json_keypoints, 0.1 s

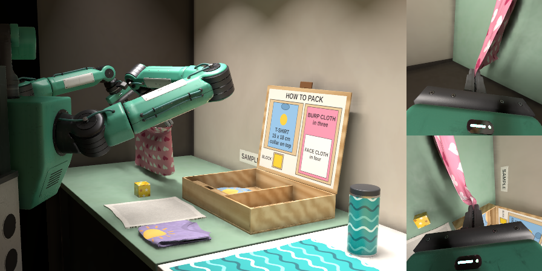R 512 -383 243, 35 -46 -82, 50 -65 57, 2. L 809 -159 240, 34 -45 -82, -50 65 -57, 2. Base. Camera -1345 -789 493, 98 15 -15, 15 -99 0
{"right": {"points": [470.9, -328.6, 341.9, 506.8, -376.1, 237.1, 517.9, -390.3, 249.7]}, "left": {"points": [768.0, -104.3, 338.3, 803.9, -151.5, 233.4, 814.9, -165.8, 245.9]}, "base": [0.0, 0.0, 0.000]}

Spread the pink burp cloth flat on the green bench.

{"right": {"points": [468.2, -321.0, 322.7, 504.9, -368.9, 218.5, 515.3, -381.9, 230.1]}, "left": {"points": [767.1, -96.4, 319.0, 802.9, -144.2, 214.4, 813.1, -157.7, 226.0]}, "base": [0.0, 0.2, 0.001]}
